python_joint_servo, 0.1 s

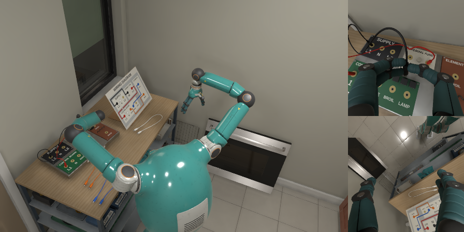R joints 7 127 26 109 -48 96 122, 319 -355 329, 0 0 -100, 0 100 0, 126, tips 0 -75 146, 12 74 147, -12 74 147. L joints 112 52 -110 86 -113 75 17, 636 290 146, 49 50 -72, 69 -72 -3, 4, tips 0 11 130, 12 -9 130, -12 -11 131. Torso joints 477. Base. Camera -722 527 1386, 62 -44 -64, -53 -84 7
right.servo_j([0.130, 2.210, 0.449, 1.894, -0.846, 1.675, 2.136])
right.gripper.move(0.126)
right.move_thumb(0.000, -0.075, 0.146)
right.move_index(0.012, 0.074, 0.147)
right.move_middle(-0.012, 0.074, 0.147)
left.servo_j([1.954, 0.904, -1.922, 1.508, -1.974, 1.303, 0.303])
left.gripper.move(0.004)
left.move_thumb(0.000, 0.011, 0.130)
left.move_index(0.012, -0.009, 0.130)
left.move_middle(-0.012, -0.011, 0.131)
torso.move(0.477)
base.move(0.000, 0.000, 0.000)

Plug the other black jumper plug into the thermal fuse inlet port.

right.servo_j([0.122, 2.213, 0.448, 1.894, -0.845, 1.669, 2.133])
left.servo_j([1.913, 0.805, -2.022, 1.443, -2.181, 1.303, 0.467])
left.gripper.move(0.000)
left.move_thumb(0.000, -0.007, 0.116)
left.move_index(0.012, 0.004, 0.122)
left.move_middle(-0.012, 0.006, 0.121)
